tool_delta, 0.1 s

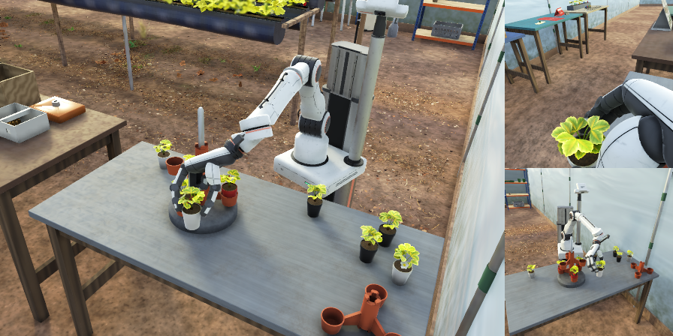R -142 741 959, -17 80 -57, -96 0 28, 49, tips 21 29 177, 34 100 178, 9 100 178, -15 60 80, -31 59 72. Base. Camera 967, 2 53 85, 100 -4 0

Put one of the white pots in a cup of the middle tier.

R513540463502501497485t500509499i499495499m500495499r500500500l501500500 B500500500
